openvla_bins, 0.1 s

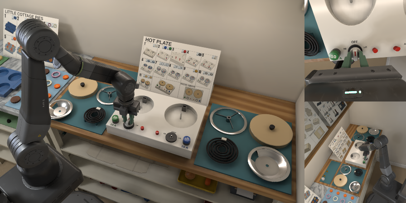R -110 86 1208, 1 71 71, 93 25 -26, 23. Base. Camera 1019, -1 -71 -71

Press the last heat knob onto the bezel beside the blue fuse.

127 117 119 128 128 128 53 128 128 128
